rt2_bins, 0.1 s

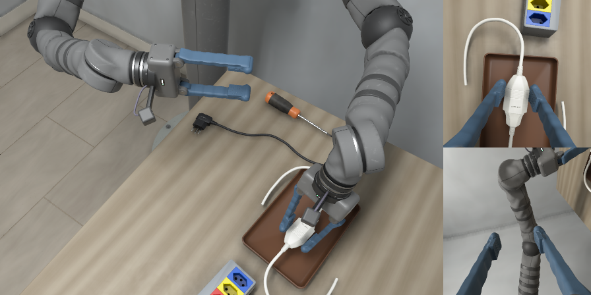R 534 121 307, 5 100 2, -6 2 -100, 60. L 717 258 65, 22 -21 -95, -67 -74 1, 41. Camera 1017 109 819, -55 -2 -84, -8 100 2

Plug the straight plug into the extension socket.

0 128 127 129 128 128 128 131 128 128 122 128 128 128 190
